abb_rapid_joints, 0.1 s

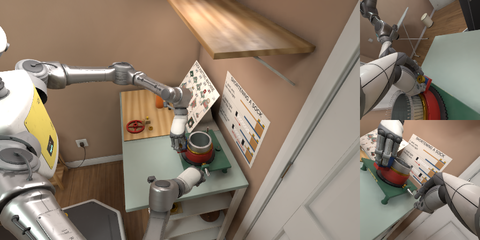R joints 57 75 -95 119 -24 -36 111, 607 -228 138, 39 16 -91, 84 34 42, 7, tips 17 39 135, 26 62 136, 7 62 135, -10 43 72. L joints 67 33 -60 91 101 -68 -70, 622 -24 143, 19 -13 -97, 61 80 1, 23, tips 16 -35 133, 25 -75 135, 6 -74 134, -11 -44 64. Torso joints 738. Base. Camera 345 -651 898, 30 69 -66, 93 -37 4
T_ROB_R: MoveAbsJ [56.5,75.3,-94.5,119.3,-23.8,-36.3,111.2], vmax, fine, tool0;
T_ROB_R: g_MoveTo 6.8;
T_ROB_R: Set_thumb [16.5,38.7,134.8];
T_ROB_R: Set_index [26.0,61.8,135.8];
T_ROB_R: Set_middle [6.8,61.6,135.0];
T_ROB_R: Set_ring [-10.3,43.1,71.6];
T_ROB_L: MoveAbsJ [66.9,33.1,-60.5,90.9,101.0,-68.2,-69.6], vmax, fine, tool0;
T_ROB_L: g_MoveTo 22.8;
T_ROB_L: Set_thumb [16.1,-35.5,133.3];
T_ROB_L: Set_index [24.6,-74.7,135.1];
T_ROB_L: Set_middle [6.5,-74.2,134.5];
T_ROB_L: Set_ring [-11.2,-43.8,64.4];
Set_torso [737.9];
Set_base [0.0,0.0,0.0];

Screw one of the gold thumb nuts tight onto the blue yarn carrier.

T_ROB_R: MoveAbsJ [56.6,75.4,-94.5,119.3,-23.7,-36.1,111.2], vmax, fine, tool0;
T_ROB_R: g_MoveTo 6.2;
T_ROB_R: Set_thumb [16.2,38.9,134.8];
T_ROB_R: Set_middle [6.8,61.7,135.1];
T_ROB_R: Set_ring [-10.3,43.1,71.7];
T_ROB_L: MoveAbsJ [63.0,37.3,-63.6,104.5,77.1,-55.6,-29.9], vmax, fine, tool0;
T_ROB_L: g_MoveTo 22.3;
T_ROB_L: Set_thumb [16.2,-36.0,132.8];
T_ROB_L: Set_index [24.4,-74.8,135.0];
T_ROB_L: Set_middle [6.4,-74.4,134.4];
T_ROB_L: Set_ring [-11.2,-43.8,64.5];
Set_torso [736.3];
